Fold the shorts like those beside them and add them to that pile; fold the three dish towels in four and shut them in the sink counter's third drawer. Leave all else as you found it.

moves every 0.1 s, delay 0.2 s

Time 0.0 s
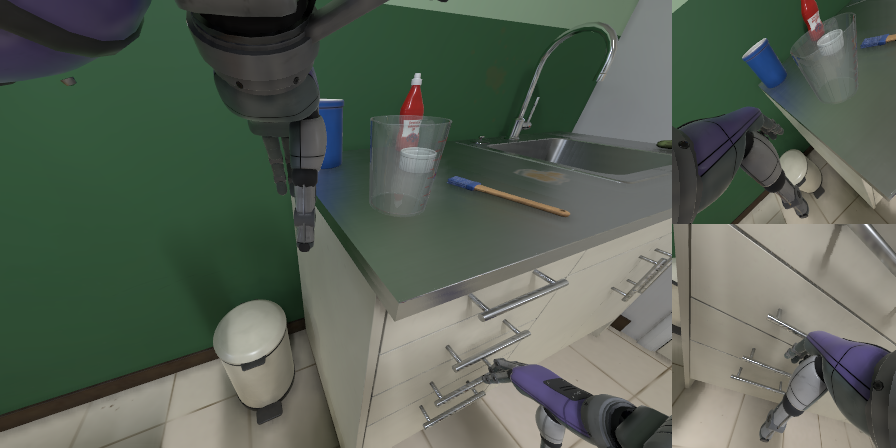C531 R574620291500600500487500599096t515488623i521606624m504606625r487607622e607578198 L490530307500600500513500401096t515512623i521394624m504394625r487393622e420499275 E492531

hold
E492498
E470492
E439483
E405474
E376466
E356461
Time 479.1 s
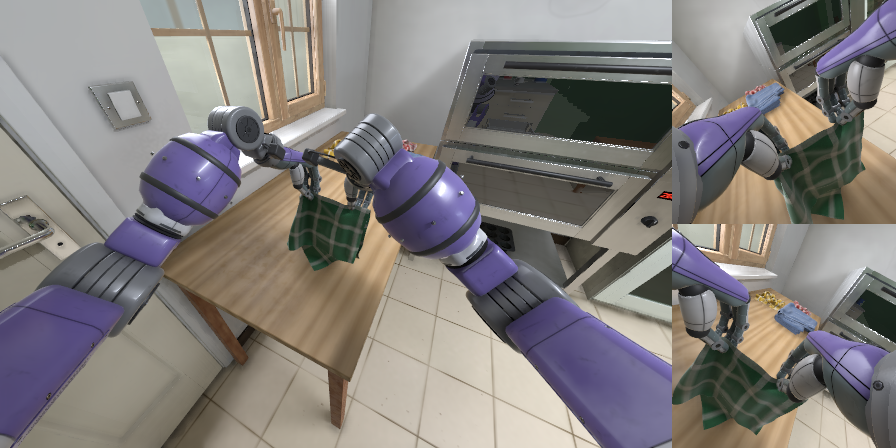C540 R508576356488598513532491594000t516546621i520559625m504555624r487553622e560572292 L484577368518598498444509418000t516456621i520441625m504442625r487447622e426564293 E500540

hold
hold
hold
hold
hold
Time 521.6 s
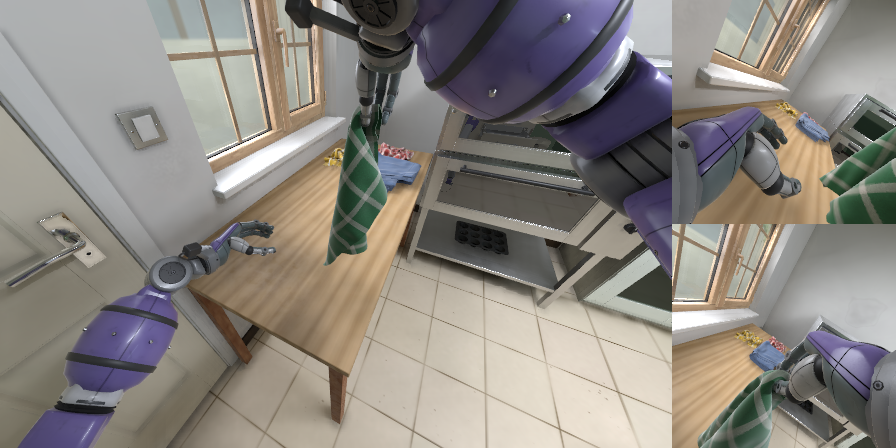C540 R513529356500595531528470591000t518540623i526554626m505555626r487549622e573523299 L456605357588537530529507405057t515489624i521417626m504417625r488417622e413601245 E500540

L502507498496497496500
L501503499
hold
hold
hold
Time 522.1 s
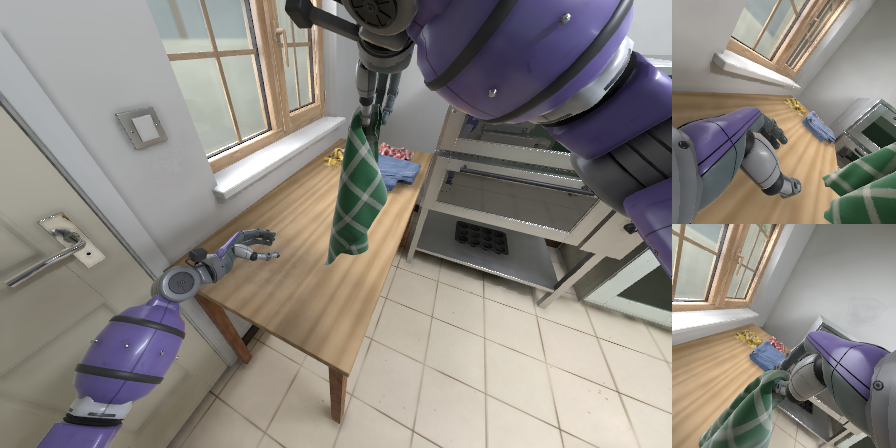C540 R513529356500595531528470591000t518540623i526554626m505555626r487549622e572523299 L457608356588534532534499406057t515489624i521417626m504417625r488417622e415602244 E500540

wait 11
L505501493502495501500t500497500i500501500m500501500r500501500
L510502487505491502500t500492500i500504500m500502500r500503500
L513502484506490502500t500498500i500501500m500501500
L513501484506489502500t500493500i500504500m500503500r500503500
L512501484506489502500t500501500i500501500
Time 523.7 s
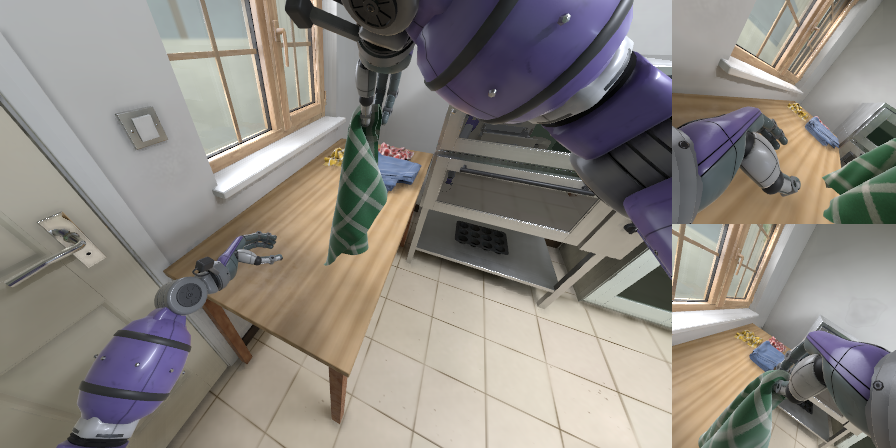C540 R513529356500595531528470591000t518540623i526554626m505555626r487549622e573523299 L460608352584534543543505410050t515484624i521420626m504418625r488419622e421607236 E500540

L511502485506490502500t500497500i500502500m500501500e530510475
L507501491504494501500t500503500m500501500e502501486
Le478494497
L500500500500500500500e468490504
Le468489506
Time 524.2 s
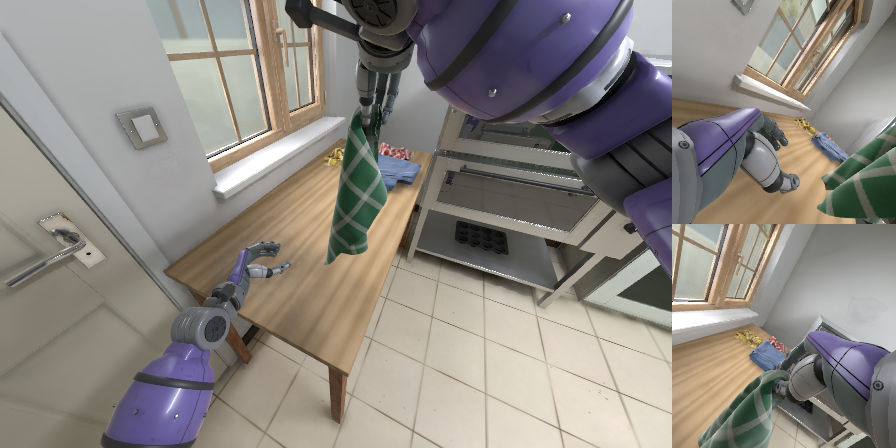C540 R513529356499595531528470591000t518540623i526554626m505555626r487549622e572523299 L464609347576532556555514418048t515484624i521421626m504420626r488420622e428610227 E500540

Le472489507
Le475489507
Le476488508
Le477487508
Le479487509
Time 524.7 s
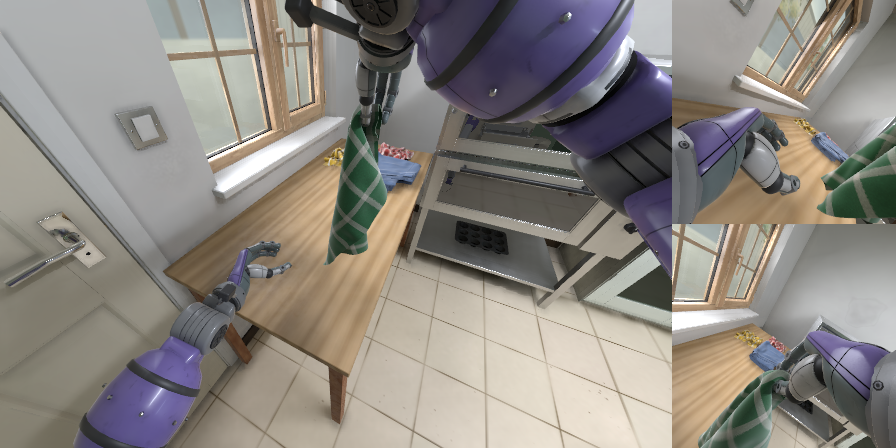C540 R513529355499595531528470591000t518540623i526554626m505555626r487549622e572523299 L464609347576532556555514418049t515485624i521421626m504421626r488420622e414604230 E500540

Le480486510
Le480485511
Le479484512
Le480483513
L502500498501498500500t500498500i500502500m500501500r500501500e487488509
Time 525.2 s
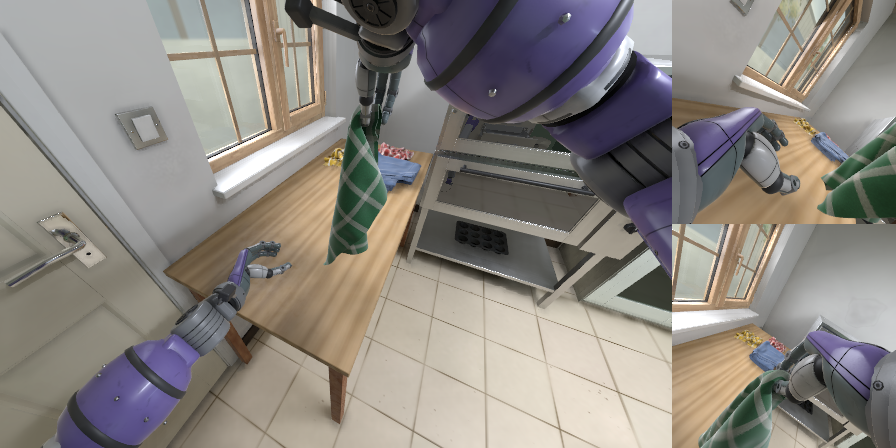C540 R513529355500595531528470591000t518540623i526554626m505555626r487549622e573523299 L464609347576532556555514418049t515485624i521421626m504421626r488420622e403597235 E500540

L507500492503495501500t500493499i500504499m500502499
L513502488505491502500t500499500i500501500m500501500
L518504489505489503500i500499500m500501500
L520504492504489503500
L523504493504489504500e540522488
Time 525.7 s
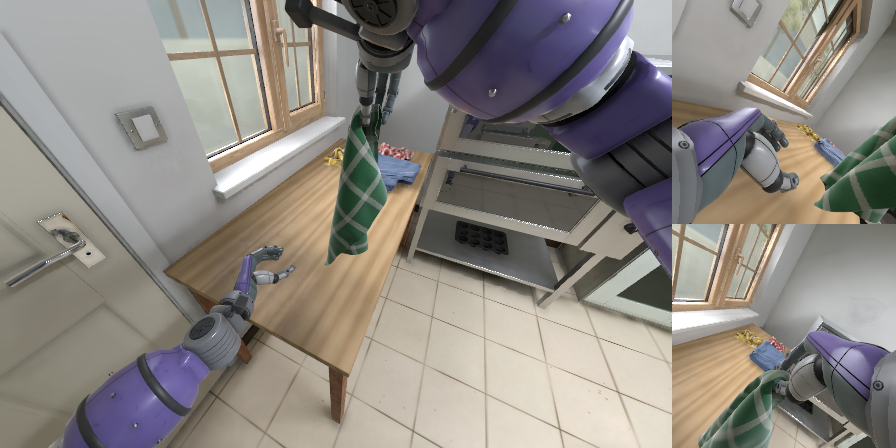C540 R513529356500595531528470591000t518540623i526554626m505555626r487549622e572523299 L468610343568531566563520425045t515483624i521423625m504422625r488421622e409601232 E500540

L523504493504489504500e542520489
L523505493504489503500e543517489
L522505493504489503500e542514491
L523505493504488504500e540510494
L523505493504489504500e532507501
